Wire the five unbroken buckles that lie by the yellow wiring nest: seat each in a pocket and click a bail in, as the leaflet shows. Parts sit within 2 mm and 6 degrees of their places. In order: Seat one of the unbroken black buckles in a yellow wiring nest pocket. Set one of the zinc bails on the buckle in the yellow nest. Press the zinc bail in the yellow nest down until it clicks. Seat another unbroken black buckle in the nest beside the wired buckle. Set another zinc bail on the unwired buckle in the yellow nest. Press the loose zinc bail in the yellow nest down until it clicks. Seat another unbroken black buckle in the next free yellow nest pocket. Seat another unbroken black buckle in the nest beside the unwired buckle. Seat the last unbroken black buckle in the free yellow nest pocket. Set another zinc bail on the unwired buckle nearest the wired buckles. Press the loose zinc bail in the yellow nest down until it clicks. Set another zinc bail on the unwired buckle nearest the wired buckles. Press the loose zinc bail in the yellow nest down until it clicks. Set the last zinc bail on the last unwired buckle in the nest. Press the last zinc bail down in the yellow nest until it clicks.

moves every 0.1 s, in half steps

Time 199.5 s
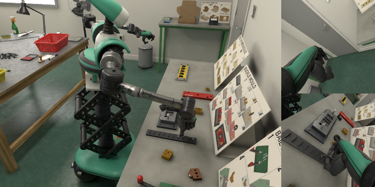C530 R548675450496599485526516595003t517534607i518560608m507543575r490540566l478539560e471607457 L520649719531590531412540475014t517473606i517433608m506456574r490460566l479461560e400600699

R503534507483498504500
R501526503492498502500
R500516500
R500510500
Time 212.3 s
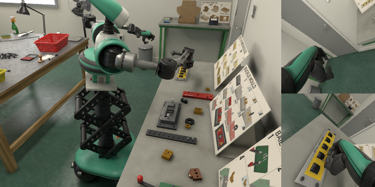C530 R581674620500600500526500597000t517537607i518557608m507543574r490540566l478539559e536622523 L520649719531590531412540475014t517473606i517433608m506456574r490460566l479461560e400600699

hold
R500504500500502500500t500496500i499504500
R500508500500506500500
R500512500t500496500
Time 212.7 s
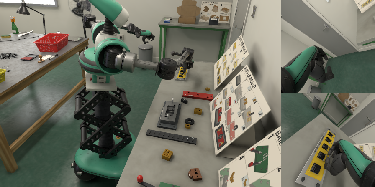C530 R581675620500600501528500596003t517534607i518560608m507543574r490540566l478539559e536623522 L520649719531590531412540475014t517473606i517433608m506456574r490460566l479461560e400600699

R500514500
R500516500e501498503
R500516500e501498503
R500512500e499502502
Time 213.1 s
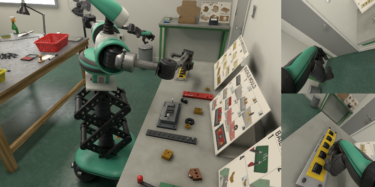C530 R581678620500600501529500596005t517532607i518561608m507543574r490540566l478539559e536623523 L520649719531590531412540475014t517473606i517433608m506456574r490460566l479461560e400600699

R498512499
R500508500
R500508500
R500510500i500501500
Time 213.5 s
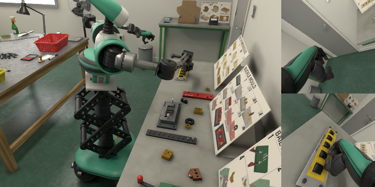C530 R581679620500600501529499596005t517532606i518561607m507543574r490540566l478539559e536624523 L520649719531590531412540475014t517473606i517433608m506456574r490460566l479461560e400599699

R498512499
R498516499
R498520499
R498526499i499502502
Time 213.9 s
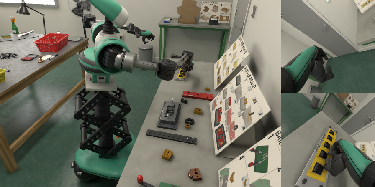C530 R581680620500600501529499596004t517533605i518561606m507543574r490540566l478539559e536624523 L520649719532590531412540475014t517473606i517433608m506456574r490460566l479461560e400599699

R498532499497500501500
R498534499t501498502i499502503
R499538497t501498503i499502504
Ri499503503
